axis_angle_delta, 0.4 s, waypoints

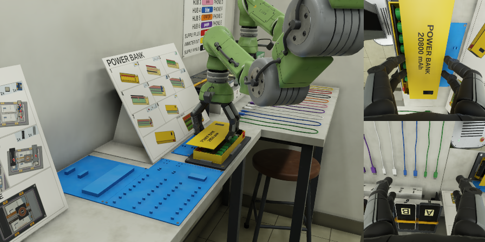R 328 -514 144, 0 0 -100, 0 100 0, 126, tips 18 -74 147, 18 74 147, -18 74 147, -18 -75 146. L 354 -186 49, 0 0 -100, 99 -11 0, 77, tips 18 47 147, 18 -46 147, -18 -46 147, -18 46 147. Base. Camera 127 829 420, 29 -90 -31, -95 -32 3

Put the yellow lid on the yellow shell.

right position: 0.0 0.0 0.0; thumb: 0.0 0.0 0.0; index: 0.0 0.0 0.0; middle: 0.0 0.0 0.0; ring: 0.0 0.0 0.0
left position: -0.7 0.0 -0.1; gripper: 6.2; thumb: 0.0 -0.2 0.0; index: 0.0 0.6 0.0; middle: 0.0 0.6 0.0; ring: 0.0 -0.8 0.0
base: 0.0 0.0 0.0
